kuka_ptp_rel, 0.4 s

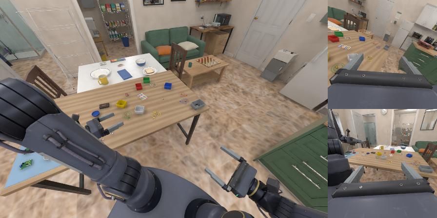R joints 41 7 -1 152 66 75 8, 259 -106 248, 39 92 -7, 92 -39 8, 110. L joints 100 4 9 128 64 94 41, 253 398 258, 90 -40 -15, -36 -90 26, 110. Torso joints 506. Base. Camera 39 34 718, 61 26 -74, 40 -92 0

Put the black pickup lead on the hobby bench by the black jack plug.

R: PTP_REL {A1 0.10, A2 -0.32, A3 -0.09, A4 0.11, A5 -0.22, A6 0.14, A7 0.12}
L: PTP_REL {A1 0.13, A2 0.00, A3 -0.14, A4 -0.04, A5 -0.16, A6 0.25, A7 -0.04}
SET_base({forward 70.7, left -25.0, turn_left 9.19})
